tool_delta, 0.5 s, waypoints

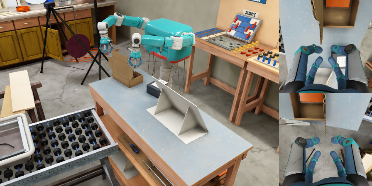R -272 839 1951, 9 99 -7, -100 9 3, 40, tips 0 -27 123, 26 0 123, 0 27 123, -26 0 123. L -32 841 1709, -6 100 8, 4 -8 100, 30, tips 0 25 121, 19 0 120, 0 -19 121, -19 0 121. Base. Camera 1067, 0 54 84, 100 0 0

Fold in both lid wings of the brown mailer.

R500499500500500500499t500502500i498500500m500498500r502500500 L508494497501500500508t500500501i505500502m500495503r496500502 B500500500
